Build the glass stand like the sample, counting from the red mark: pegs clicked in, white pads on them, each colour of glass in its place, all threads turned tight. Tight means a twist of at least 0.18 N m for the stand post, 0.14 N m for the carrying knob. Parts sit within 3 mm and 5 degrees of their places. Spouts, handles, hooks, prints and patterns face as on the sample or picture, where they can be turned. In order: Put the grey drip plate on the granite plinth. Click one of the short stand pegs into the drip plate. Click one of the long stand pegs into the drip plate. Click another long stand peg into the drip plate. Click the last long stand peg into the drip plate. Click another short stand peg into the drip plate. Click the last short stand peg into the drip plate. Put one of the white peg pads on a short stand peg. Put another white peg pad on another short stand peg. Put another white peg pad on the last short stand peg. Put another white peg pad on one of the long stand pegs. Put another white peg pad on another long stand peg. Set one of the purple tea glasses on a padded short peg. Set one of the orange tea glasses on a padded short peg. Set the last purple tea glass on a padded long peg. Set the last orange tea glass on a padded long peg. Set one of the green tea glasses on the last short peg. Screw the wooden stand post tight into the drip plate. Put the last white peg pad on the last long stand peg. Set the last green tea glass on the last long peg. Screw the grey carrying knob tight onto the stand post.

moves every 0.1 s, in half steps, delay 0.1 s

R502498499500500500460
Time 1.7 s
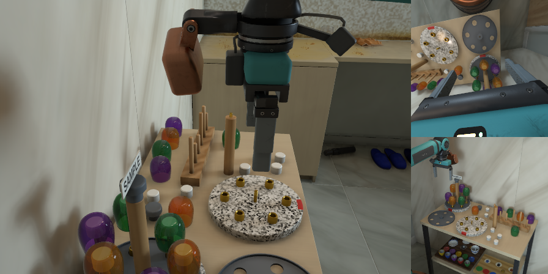C529 R513560350500600500495500400110

R503506498500504500460
R506518499500508500460
R511542498500518500462
R514568496500528500500
R517588494500536500500
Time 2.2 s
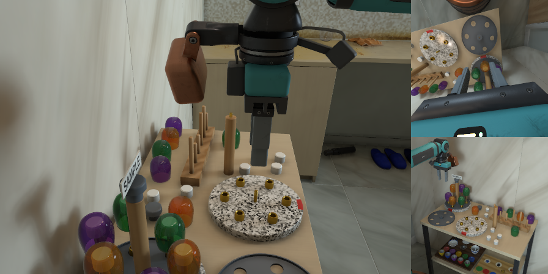C529 R514569349500600500482500402044

R519598493500540500500
R519600493501542502500
R520600495501542502500
R520602495500542500500
R520602495500542500500
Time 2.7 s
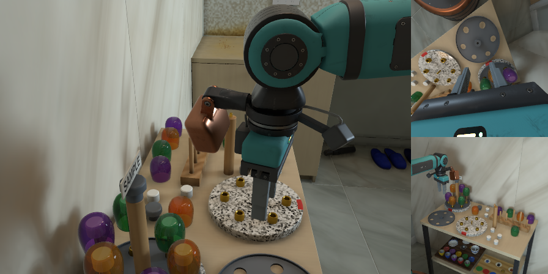C529 R518590348500600500455500411044

R519602493500542500500
R519600493501542502500
R518600496500542500500
R518602496500542500500
R514598496500540500500
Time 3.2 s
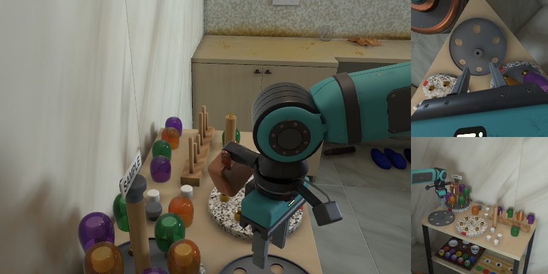C529 R522616347500600500426500433044

R511590495501536502500
R508570498501528502500
R504550500500520500500
R503528501500512500500
hold
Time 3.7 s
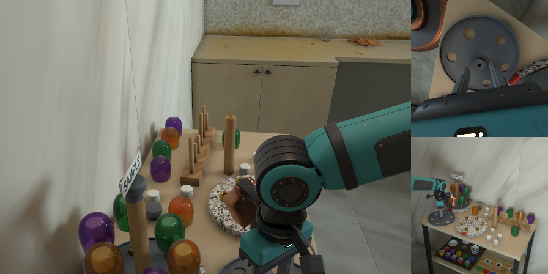C529 R523629346500600500415500448044

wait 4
R502496499
hold
hold
hold
R503508501
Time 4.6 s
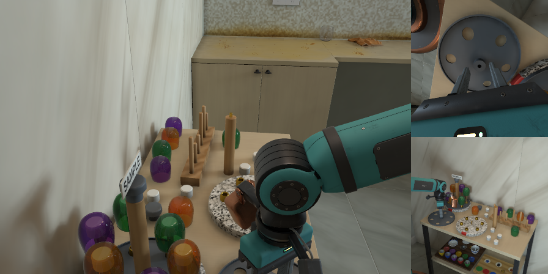C529 R523629346500600500415500448044

R503520501498500501500
R503528501
R503528501
R502518499
R500508500500500500479
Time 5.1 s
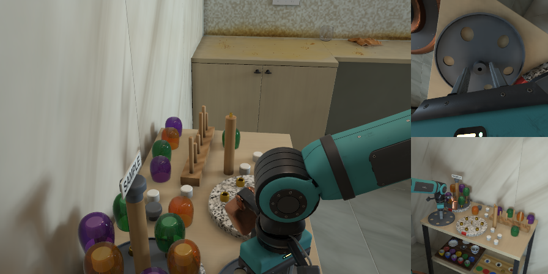C529 R523635346500600499415500448044

hold
hold
hold
R503496501
R502486503501500502495
R502470511501502502500
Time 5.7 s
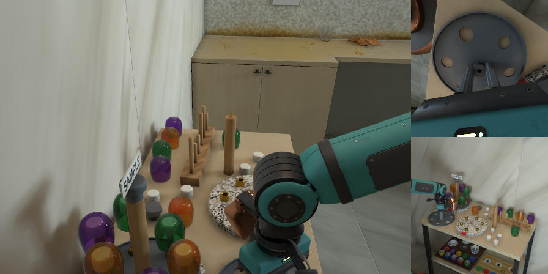C529 R523635346500600499415500448028

R503452536500506500500
R504438563500510500500
R505440593500512500500
R504448610500512500500
R505460619502512499500
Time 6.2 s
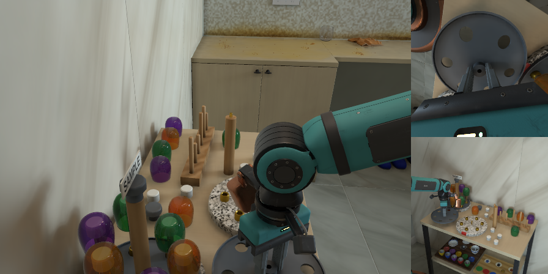C529 R523624359499600499412499453028

R505466623502512499500
R506470625502512499500
R506472625503514501500
R505476626502514499500
R505480623502512499500
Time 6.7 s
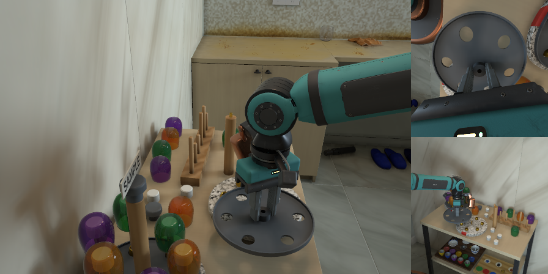C529 R524617389500600499407499463028

R505492612502510499500
R504506594503510501500
R503516562
R502520534
R503514512500502500500
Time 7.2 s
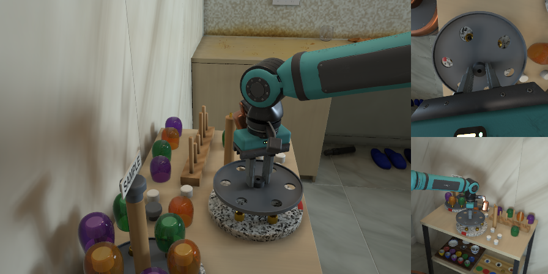C529 R525618408500600500405499469028

R502506503500502500500
hold
hold
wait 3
R502496496
hold
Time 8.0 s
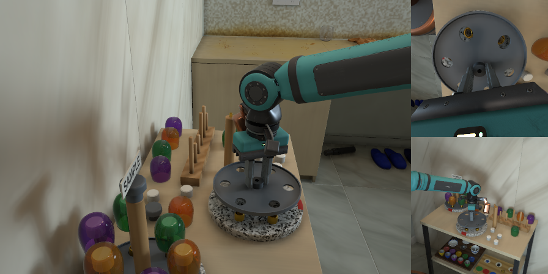C529 R525619408500600500405500470028

hold
hold
R501502497
R501508497
R501514497
R501518497
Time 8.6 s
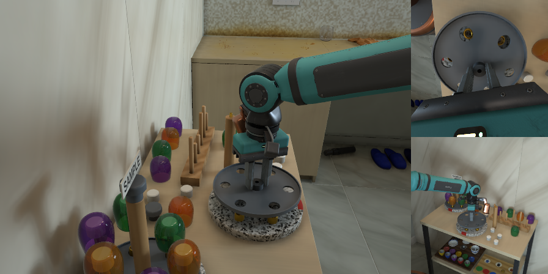C529 R525621408500600500405500470028

R501522497
R502524499
R502526499
R502526499
R502522499
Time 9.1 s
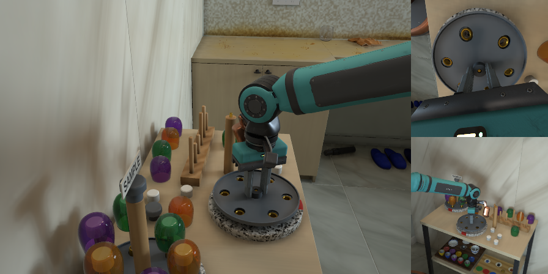C529 R525628408500600500405500470028

R502516499
hold
hold
R502498496
hold
hold
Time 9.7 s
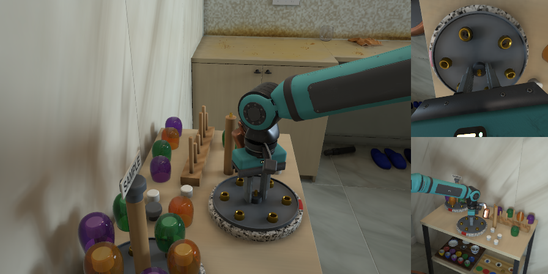C529 R525630408500600500405500470028

R502498499500500500513
hold
hold
hold
R502494499
R502482499
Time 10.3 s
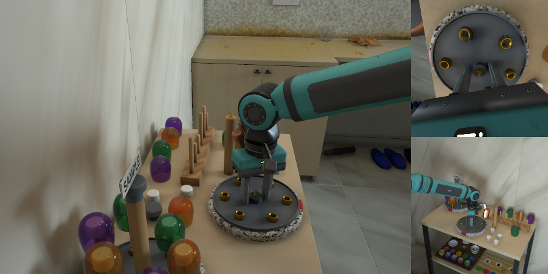C529 R525630408500600500405500470041

R502462499500502500500
R501430502500506500500
R499400506500510500485
R494382518500514500500
R490376530500516500500
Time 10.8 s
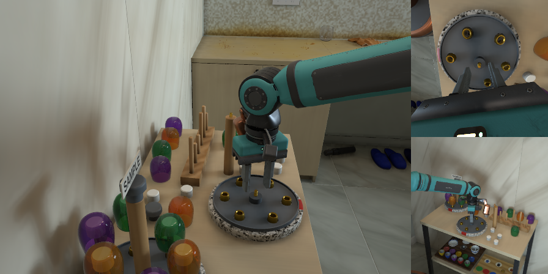C529 R524614409500600500403500475026

R486384546500516500500
R483396560500514500500
R477414577500514500500
R472432592500514500500
R467450607502516499500
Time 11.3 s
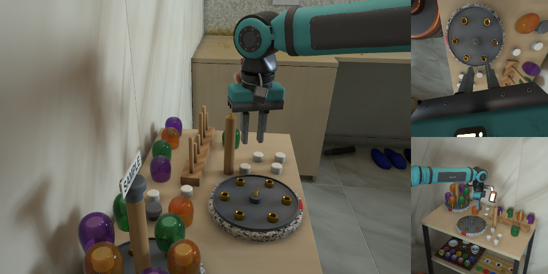C529 R520592424499600499401499487026

R464464618502516499500
R461480625500516500500
R460494626500516500500
R461506625500516500500
R461512625502516499500
